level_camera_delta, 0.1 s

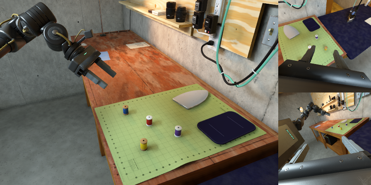R -326 328 -40, 17 10 98, 98 10 -18, 110. L -111 307 597, 75 63 -18, -32 11 -94, 60. Camera 1489, -1 52 85, 100 2 0

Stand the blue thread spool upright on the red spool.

R501500501 L502538538497483510500
